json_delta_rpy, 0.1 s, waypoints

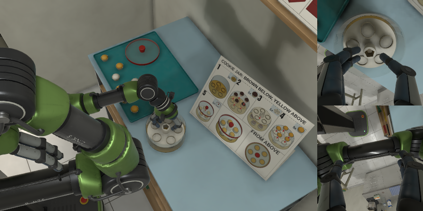R 276 -197 1496, 0 0 -100, 100 0 0, 126, tips 0 -75 146, 12 74 147, -12 74 147. L 617 166 903, 0 0 -100, 84 -54 0, 44, tips 0 31 145, 12 -30 146, -12 -30 147. Base. Camera 501 -460 2037, 8 54 -84, 99 -17 -2

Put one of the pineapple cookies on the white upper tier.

{"right": {"position": {"x": -0.3, "y": -0.4, "z": 0.0}, "rotation": {"roll": 0.0, "pitch": -0.1, "yaw": 0.0}}, "left": {"position": {"x": -36.4, "y": 58.1, "z": 45.1}, "rotation": {"roll": 0.5, "pitch": -0.2, "yaw": -5.9}, "grip": 0.34, "thumb": {"thumb_x": 0.0, "thumb_y": -0.8, "thumb_z": 0.0}, "index": {"index_x": 0.0, "index_y": 1.0, "index_z": 0.0}, "middle": {"middle_x": 0.0, "middle_y": 0.6, "middle_z": -0.1}}, "base": {"forward": -0.2, "left": -0.5, "turn_left": 0.0}}
